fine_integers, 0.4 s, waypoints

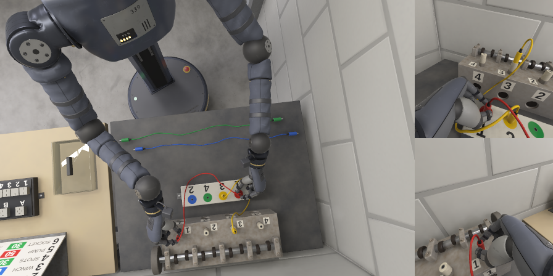R 692 -227 174, 64 31 -70, 46 -89 3, 6, tips 16 32 124, 16 61 127, 7 46 63, -10 44 56, -22 42 51. L 697 36 71, 13 -72 -68, -99 -14 -4, 6, tips 15 -32 125, 16 -59 127, 6 -46 63, -10 -43 56, -22 -42 50. Base. Camera 551 -23 1056, -10 6 -99, 51 86 0
69206,-22707,17417,-26799,-6764,-11276,599,1579,3209,12402,1588,6053,12731,677,4564,6274,-1034,4351,5614,-2233,4236,5104,69667,3633,7105,18718,-16597,8473,589,1499,-3159,12459,1559,-5947,12686,628,-4550,6254,-1045,-4318,5556,-2231,-4164,5050,0,0,0

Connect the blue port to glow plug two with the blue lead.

65170,-23861,20583,-27131,-7439,-10503,2369,1567,2028,12388,1477,7354,12512,629,4362,7008,-1034,4202,6017,-2175,3964,5528,68723,7715,10301,19058,-17122,8138,2280,1524,-2027,12440,1508,-7317,12538,628,-4300,6704,-1042,-4143,6133,-2124,-3990,5517,8,0,-3
